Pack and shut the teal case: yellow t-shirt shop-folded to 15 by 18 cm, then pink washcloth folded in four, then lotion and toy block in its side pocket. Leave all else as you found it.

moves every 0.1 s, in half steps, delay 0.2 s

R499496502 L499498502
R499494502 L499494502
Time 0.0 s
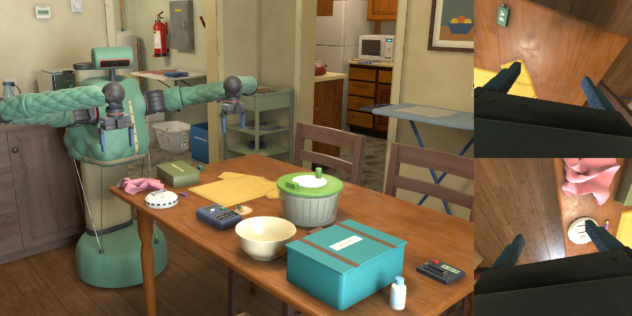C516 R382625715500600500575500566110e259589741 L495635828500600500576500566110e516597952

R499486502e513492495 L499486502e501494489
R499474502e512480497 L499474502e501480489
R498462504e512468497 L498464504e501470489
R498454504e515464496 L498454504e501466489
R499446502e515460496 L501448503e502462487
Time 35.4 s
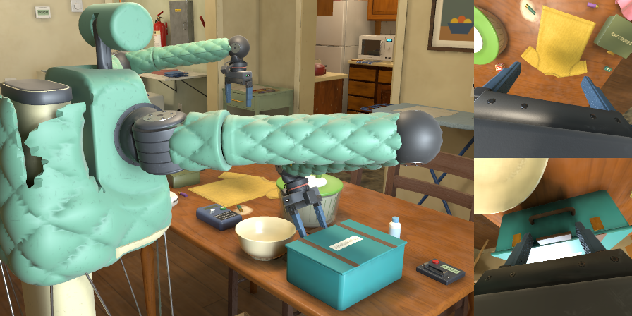C516 R554655578531586460579500561075e585560493 L501585726500600500436500577110e378548750

hold
R498498499500500500497
hold
R498498499500500500497
hold
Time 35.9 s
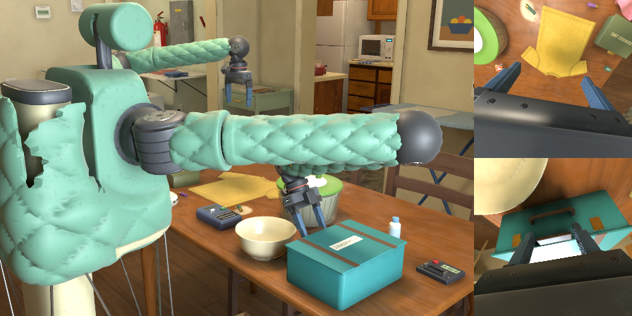C516 R554655578531586460579500561069e585560493 L501585726500600500436500577110e378548750

R498498499500500500497
hold
R498496499500500500497
hold
R498498499500500500497
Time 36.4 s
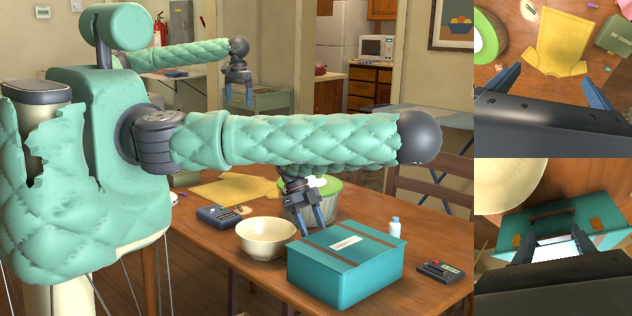C516 R554655578531586460579500561060e585560493 L501585726500600500436500577110e378548750

hold
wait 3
R498486499503500503500
R497476497508500506500
R498462496511500509500
R499454494514500509500
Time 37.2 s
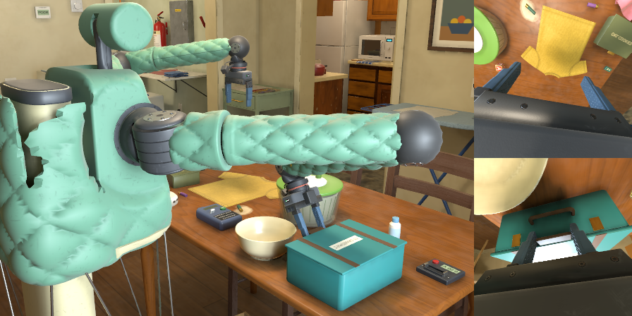C516 R554654578530587461579500561060e585560492 L501585726500600500436500577110e378548750

R502450494514500509500
R505450491515500510500
R506448489515500510500e477488442
R507450488514502509500e478488448
R509450486514502509500e476494447
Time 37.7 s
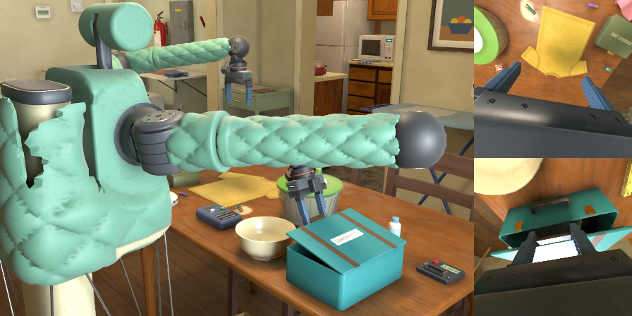C516 R555642577521594473579500562060e579557474 L501585726500600500436500577110e378548750

R510452485514502509500e475500446
R511452483515502510500e472502443
R512456482515502510500
R515456479514502509500
R516458477514502509500
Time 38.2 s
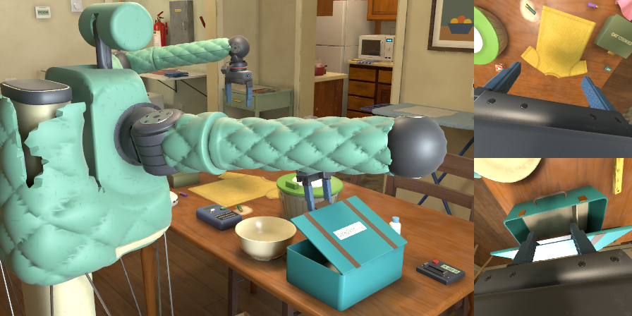C516 R557630573511598486579500562060e571557456 L501585726500600500436500577110e378547750

R516458477514502509500
R518460476514502509500
R519462474514502509500
R520464472514502509500
R520466470514502509500
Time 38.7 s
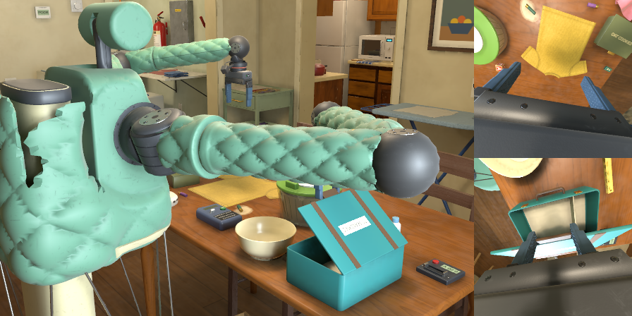C516 R561619568501600499579500562060e561560441 L501585726500600500436500577110e378547750

R521466468514502509500
R522470467514502509500
R522470467514500511500
R522474467512500510500
R524476465514502509500
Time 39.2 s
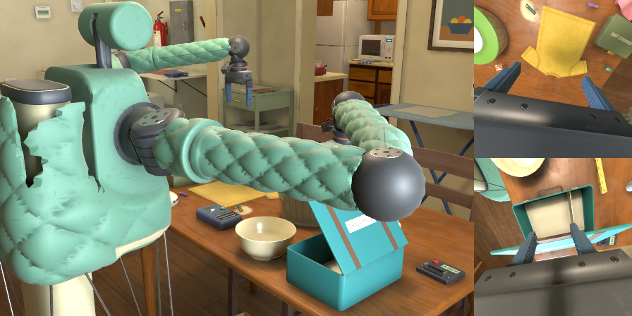C516 R567610561491599512579500561060e551565428 L501585726500600500436500577110e378547750

R524480465514502509500
R525480464512500510500
R526482462512500510500
R526486462512500510500
R526488462512500510500e476520482
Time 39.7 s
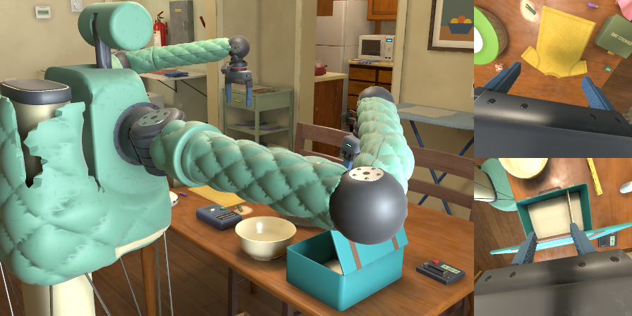C516 R574604552482595524579500561060e541570420 L501585726500600500436500577110e378547750

R525490464512500510500
R526492462512500510500
R525494461514500511500
R525498461514500509500
R523500462514500509500
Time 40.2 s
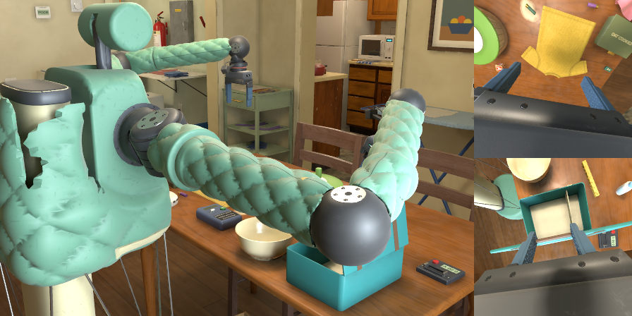C516 R581600543472589536579500561060e534575414 L501585726500600500436500577110e378548750

R522502464511500509500
R518502468509500508500
R513504477506500505500
R508504484505500504500
hold
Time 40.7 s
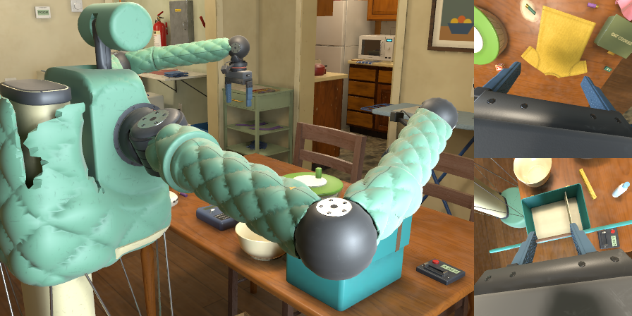C516 R587600535466582546579499561060e530577411 L501585726500600500436500577110e378548750

hold
hold
R497504495500498500500
R499504492502498501500
R503504487503500503500
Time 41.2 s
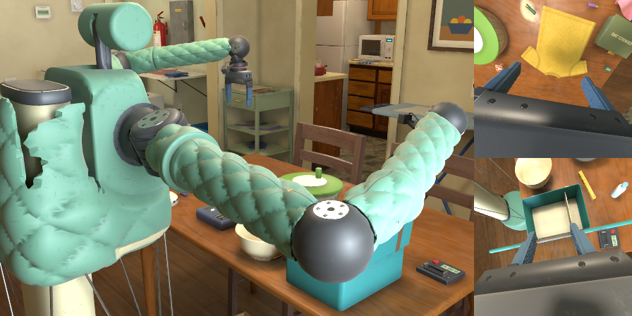C516 R589600533464580548579499561060e529578410 L501585726500600500436500577110e378548750

R506506487505500504500
R507506485505498504500e506506505
R506506484505498504500
R504506485503500503500
R505506488503500503500
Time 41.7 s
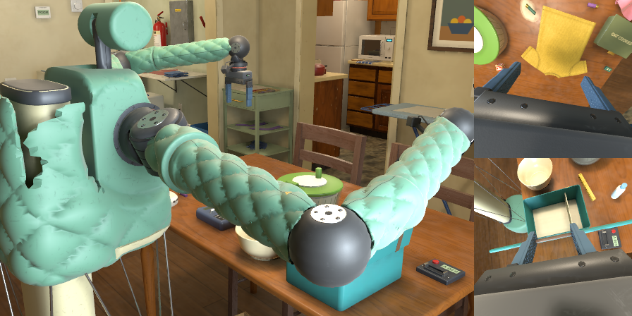C516 R592600529461576552579500561060e527580410 L501584726500600500436500577110e378547750

R502506491
R499504494
R497504497500498500500
hold
hold
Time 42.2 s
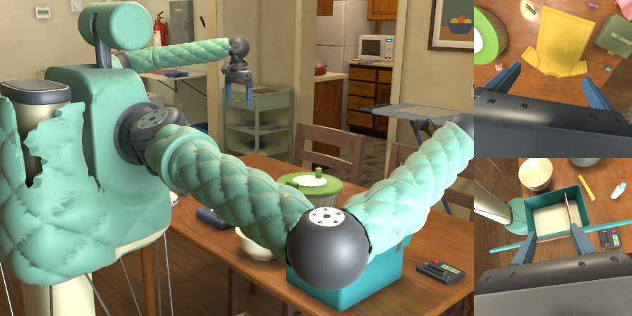C516 R594601527459574554579500561060e527580409 L501585726500600500436500577110e378547750

hold
R497504495500500500500
R499504492503500500500
R502506488504498501500
R505508488503498503500
R506508487503500503500
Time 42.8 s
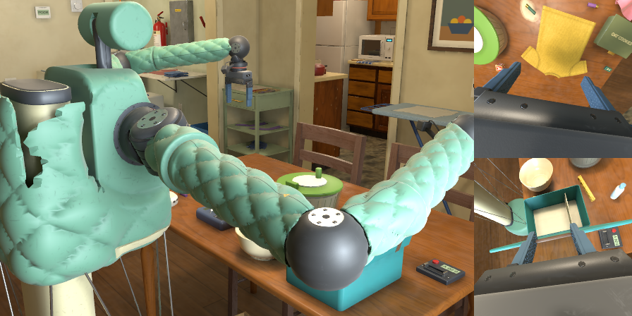C516 R594601526458572555579500561060e526580409 L501585726500600500436500577110e378547750

R506508487504498501500
R502508488504498501500
R499508494
hold
R496506499
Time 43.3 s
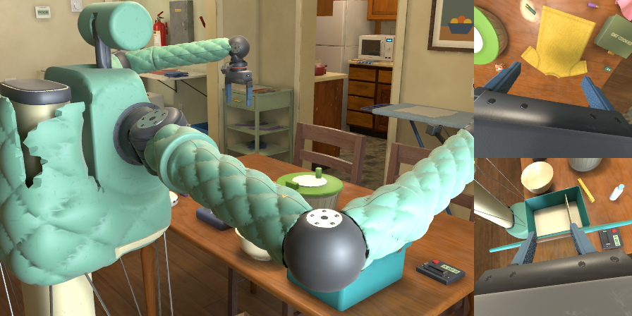C516 R597602523456569558580500561060e526580409 L501585726500600500436500577110e378547750

hold
hold
R492506504
R489504507495498496500
R485502511494498495500
R483500514494498495500
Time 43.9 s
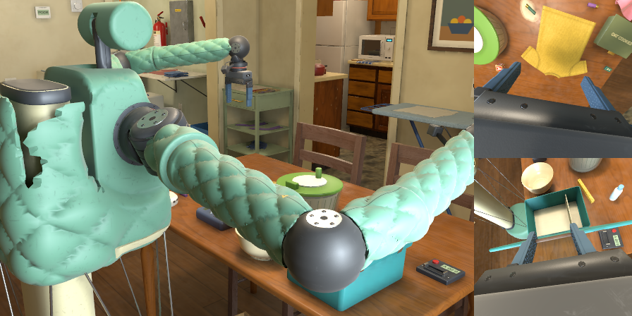C516 R596602523456569557580500561060e526580409 L501585726500600500436500577110e378547750

R483500514494498495500
R484500513494498495500
R488500508495498496500
R489500507497498497500
hold
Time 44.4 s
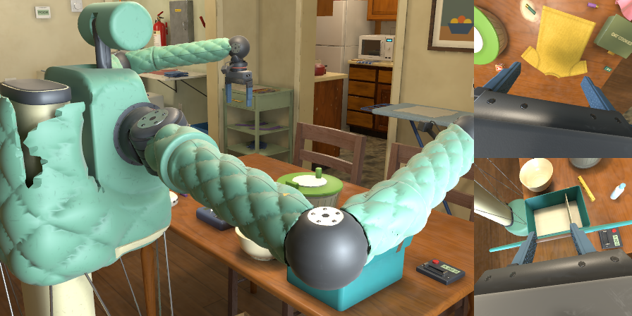C516 R594601526459573554580500561060e526580409 L501585726500600500436500577110e378547750

R492502504
hold
hold
R494502501498500499520
hold
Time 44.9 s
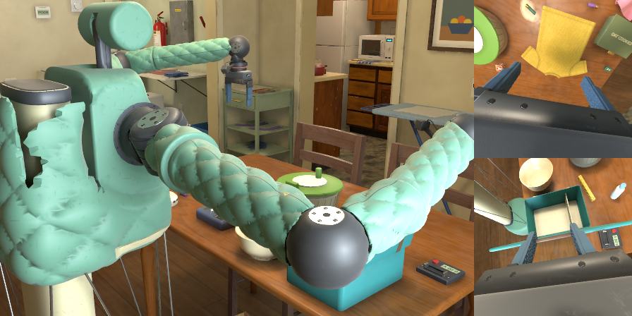C516 R594601527459574554579500561060e527579409 L501584726500600500436500577110e378547750

hold
hold
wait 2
R501484496
R505462491
R505442491
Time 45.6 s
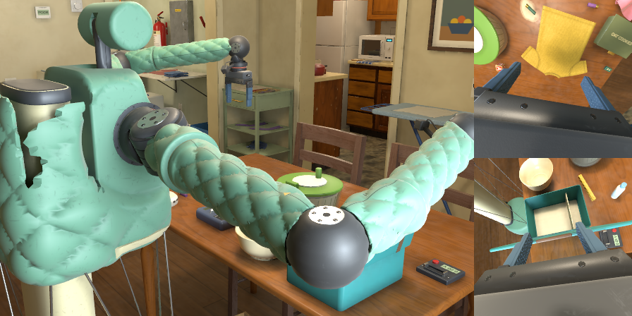C516 R594600526459574553579500561080e527579409 L501585726500600500436500577110e378547750

R501434496500498497497e521492512 L496498502500500500497
R494444508494494492500e530490520 L496500505500504500500e508498499
R487462523483492486500 L495502509500508500495e507502501
R475470546478490482500 L494504516500510500500e503506503
R463480563478488482497 L492514522500510500497e500514503
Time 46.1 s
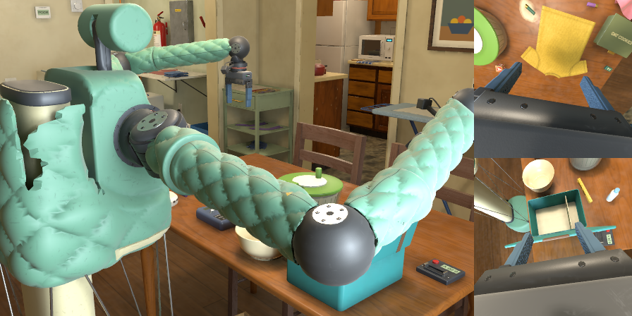C516 R594587527462579548577499563077e531577412 L501584727500600500439500579105e378547750

R455480580478488479500 L493514528500510500500e502510501
R453484586478488479497 L493514531500510500497e499510502
R451490584481488482500 L493514528501510498500
R452494580484486484497 L494514526501510498497
R451498579490486487500 L492516525500510500500
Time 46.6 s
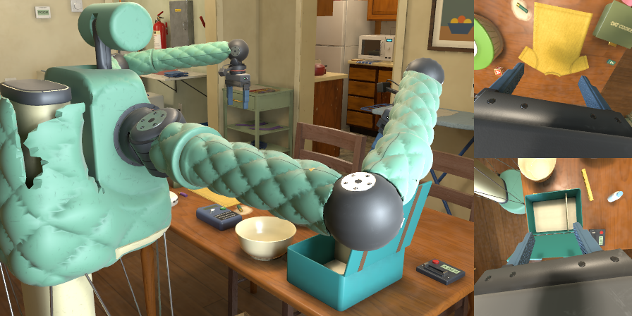C516 R584584547473592528570499571071e544568422 L500589734500600500446500584099e375550751

R451500579495484491500 L492514525500510500496
R448504579498482493500 L491516526500510500500
R447506580498482493497e553460564 L493516528500510500497
R447508583498482493500e554452573 L493518528500510500500
R446510585498484493500 L493520528501510498497
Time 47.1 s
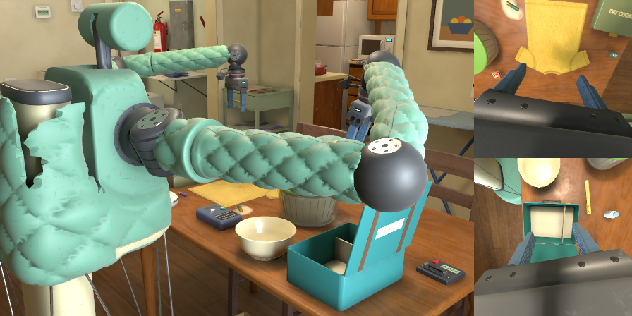C516 R573585565478596519560498580065e555560433 L499593740499600500453500588089e374552751

R443512585498484493500 L491522529501508498500
R440514585499482492497 L493520528500508500497
R443516585499482492500 L493520528500510500500
R443518585498482493500e550458606 L493520528500510500496
R440520588498482493500 L493522528500510500500
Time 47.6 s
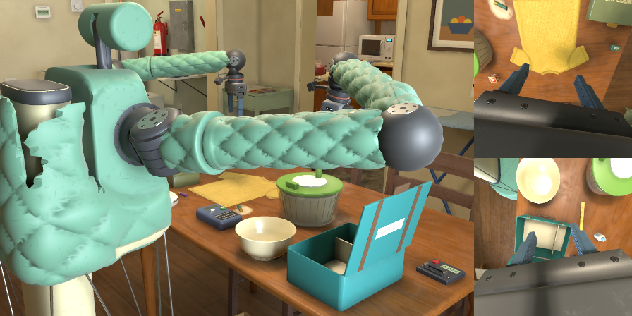C516 R557589590482598513545496589062e570548457 L498600748499600500462500592083e371556751

R440520588498484493497 L493524528500510500497
R442522587498484493500e540470624 L493524528501510498500
R440524588499482492500e535468630 L493522528501510498497
R440524585499482492500e529474635 L491524526500510500500
R440524585498482493497e525480637 L492524525500510500497
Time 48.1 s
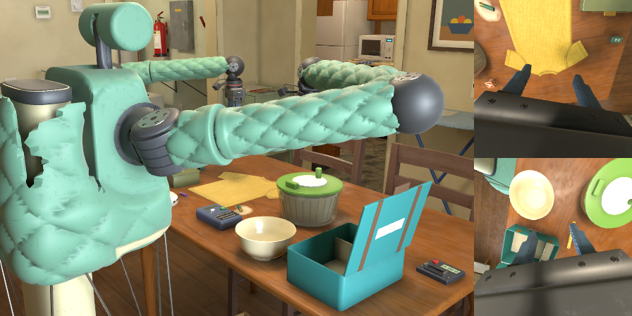C516 R542596613487599508530497595059e580538487 L496606756500600500471500596073e370559751

R444526584498484493500e517484636 L495524525500510500500
R441526584498484493497e511488641 L495522525500510500496
R441526584499484492500e505492639 L494524523501508498500
R443526582499482492500e499496636 L494524523501508498497
R444528581498482493500e493498634 L494524523500510500500
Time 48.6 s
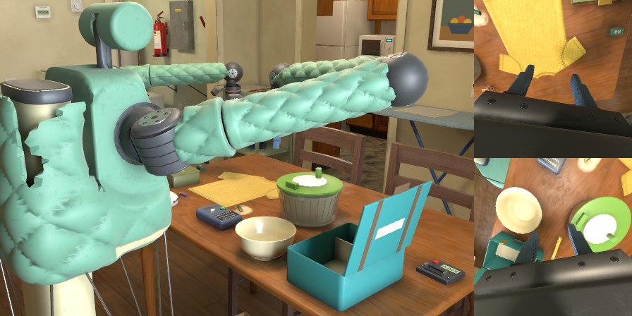C516 R527603636493600503515498599053e584532521 L495614763500600500479500598066e368561752

R448526579498482493497e487502629 L495522522500510500497
R445526579498482493500e483506628 L495522519501510498500e513508500
R446526578499484494500e478508621 L495522519501510498497
R445526579501484496500 L493522521500512500500
R445526579501482498497 L493522521502512501497
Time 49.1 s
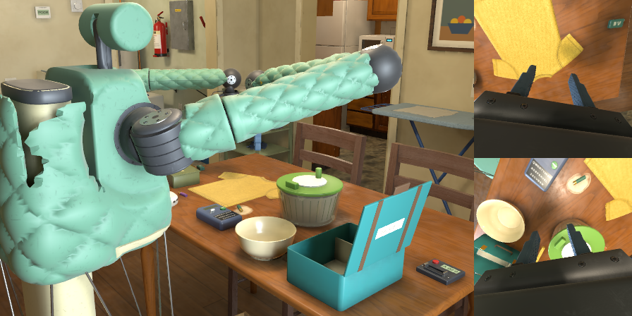C516 R513611658499600500498500600050e580531554 L493621770500600500488500599057e367563752

R443528582501482498500 L495522519502512501500
R443530582503482500497e464530610 L496522520500514500497
R440530585502482501500e458530611 L495522522500514500500
R442532587500482500500 L493520521501514498497
R442532587501482498500 L493520521501512498500
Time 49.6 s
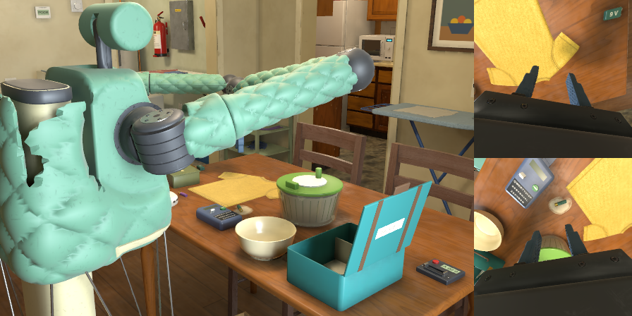C516 R498619681500600500482500598044e571535582 L492628776500600500500500600051e368566752

R440534585503482500497 L493522521500512500496
R441536584502482501500 L496524520500514500500
R444536584502484501497e439542593 L498524519500514500497
R445536582503484500500 L495524519503514500500
R444538581503482500500 L493524518503514500497
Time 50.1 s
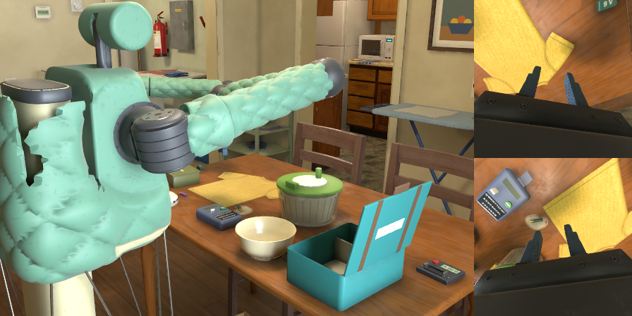C516 R482629704500600499467501594038e557544607 L491635783500600499512501599041e368569752

R445540576500482500500 L493526518500514500500
R450540570501482498497 L494528516500512500497e520510501
R451542566503482500500 L496528515500512500500e520510501
R455542561503482500497 L494528513500514500497
R461542553502482501500 L494530511500514500500
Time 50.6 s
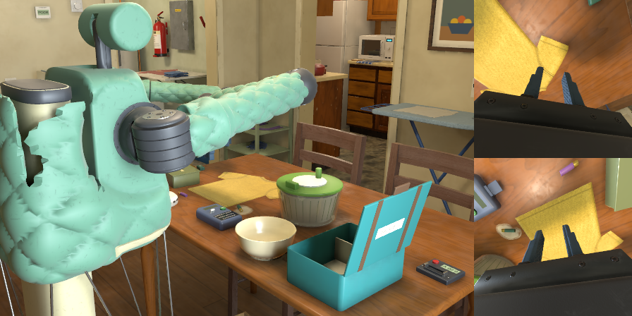C516 R468641725501600500452501588035e541554625 L489643788500600500524500597035e368570752

R463542548502482501500e441544550 L492532509501512498500
R467546540503484500500e442542545 L491536508503512500500
R469546534501488498497e446548541 L491540508502510501500
R474552528 L492548506e521532499
R477550525 L495544506500502500497e521530499
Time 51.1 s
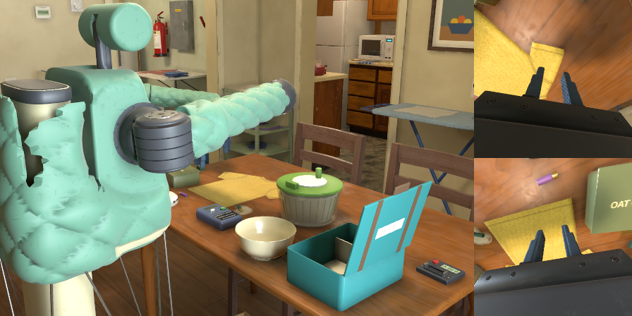C516 R459653737500600500439501580029e528564636 L487654791500600500535500594032e369574752

R482554516 L493554502500500500497e521538499
R486542514503498500500 L495542503e521526499
R491532508 L494534501e517522498
R493522502 L497522500
R497508500 L498508499
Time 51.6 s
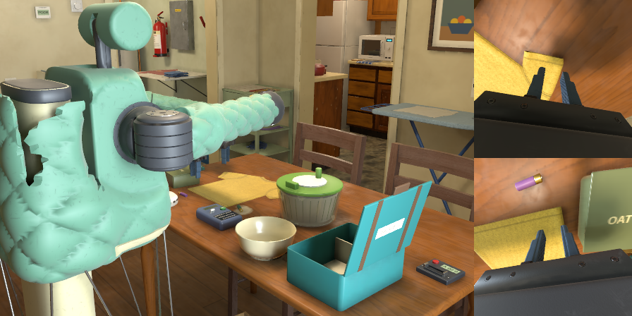C516 R454666743500600500438500579029e521573641 L486666793500600500535500594029e370579751

L500500497
hold
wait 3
R503496497 L501492496
L499492494
R501496496
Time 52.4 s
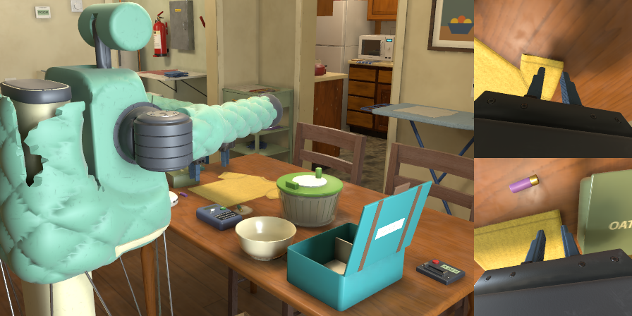C516 R454668743500600500438500579029e520574641 L486668793500600500535500594029e370580751

hold
hold
R498506499 L501506498
R497518497 L501516498
R497528497 L501528498
R497534497 L501534498
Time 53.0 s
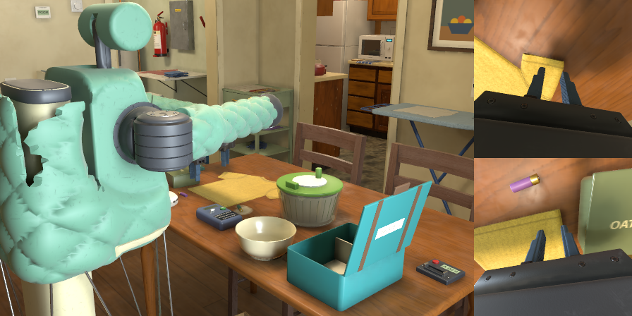C516 R454669743500600501438500579029e520575641 L486669793500600500535500594029e370580751

R497530497 L500530497
R498520499 L500520497
R500512497 L500512497
R498510496 L500508497
R498506496 L500504497
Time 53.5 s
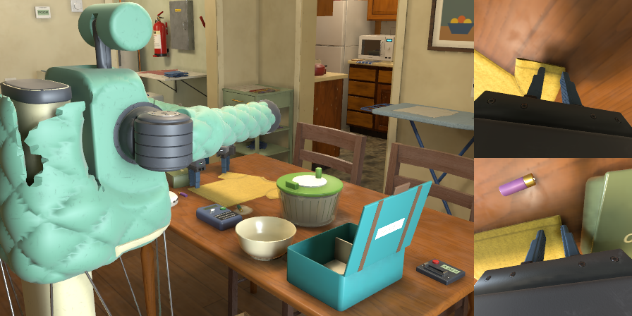C516 R454677743500600500438500579029e519580641 L486677793500600500535500594029e372584751

R500504497 L500502497
R500500497500500500497 L500500497
R500500497500500500496
hold
R498498499500500500503
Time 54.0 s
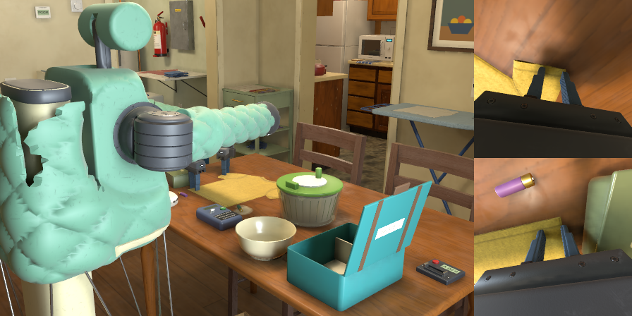C516 R453678743500600500438500579025e518581642 L486678793500600500535500594029e372584751

hold
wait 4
R501500496 L500500497
R501502496 L500502497
R500504497
L500504497
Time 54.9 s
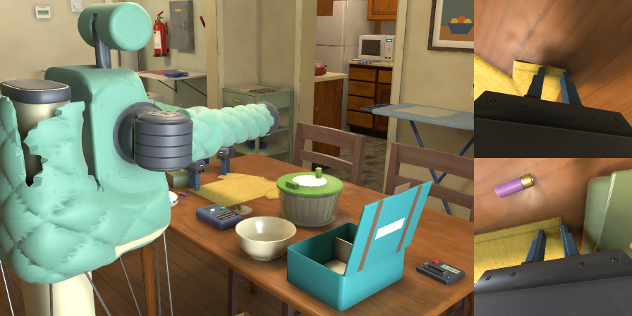C516 R453678743501600500438500579028e518581642 L486678793500600500535500594029e372585751

hold
hold
hold
R501504496502500501495 L499504494501500498495
R502504494 L498504493
R504504493500500500494 L496504492500500500493
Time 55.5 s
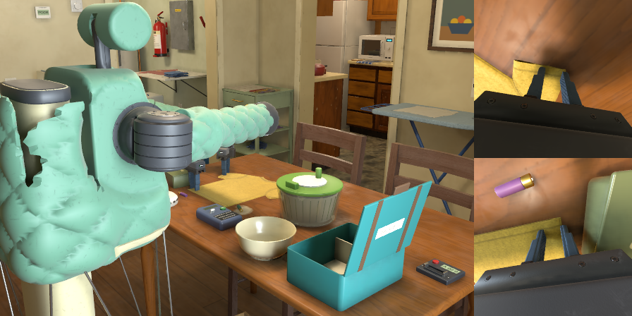C516 R453678743501600500438500579025e518581642 L486678793500600500535500594029e372585751

R504504493500500500493 L496504492500500500493
R502504494 L496504492
R502504494502500501495 L496504492500500500493e516506500
R504504493 L498504490e516504500
R505504491500500500496 L498504490500500500497
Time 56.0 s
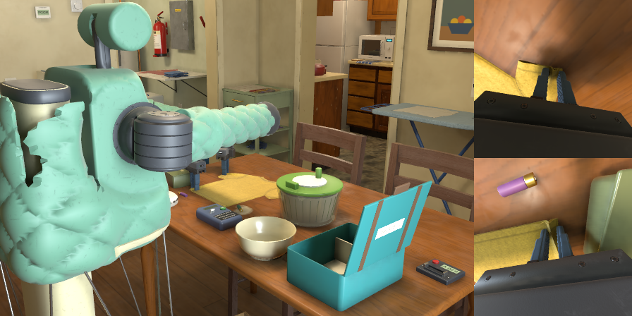C516 R454678742500600500438500579011e519581641 L486678792500600500535500594010e371584751

R506504489 L496502489
R505502491500500500497 L495502491500500500497
R505502491
hold
hold
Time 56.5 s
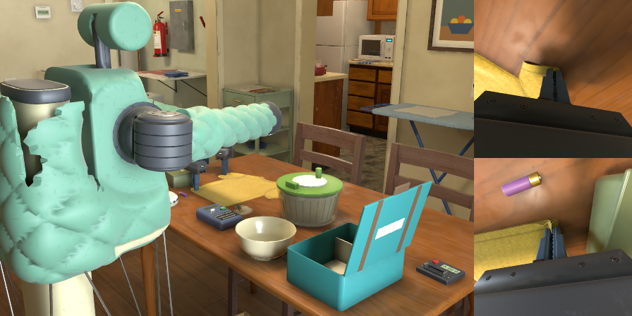C516 R455678741500600500438500579004e520580640 L485678791500600500535500593003e370584751

hold
R503504497500500500504 L497502495500500500504
hold
hold
hold
hold
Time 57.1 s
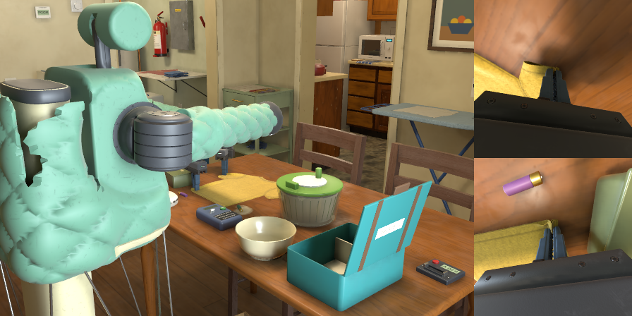C516 R455678741500600500438500579004e521580640 L485678790500600500535500593004e370584751

hold
R501498496 L500494497500494500500
R501494496 L501484496500488500500
R501490496 L502470494500480500500
R501484496499502502500 L502458491500472500500
R499484494 L503456490500470500500
R499486494500500500500 L506460487500470500500
